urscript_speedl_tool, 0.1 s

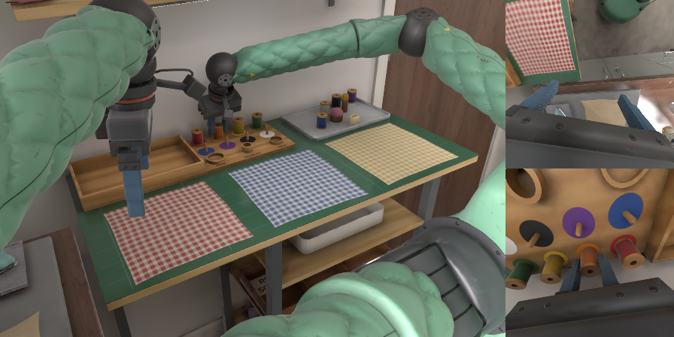R -121 535 1105, -16 94 30, -88 0 -48, 31. L -173 322 500, -8 100 -1, 17 0 -99, 110. Base. Camera 574, -2 52 85, 100 4 0

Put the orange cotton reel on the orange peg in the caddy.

speedl(in_tool([0.000, 0.000, 0.000, 0.00, 0.00, 0.00]), a=5) # right
rq_move(158) # right
speedl(in_tool([0.000, 0.000, 0.000, 0.00, 0.00, 0.00]), a=5) # left
rq_move(0) # left
set_base([0.000, 0.000, 0.00])
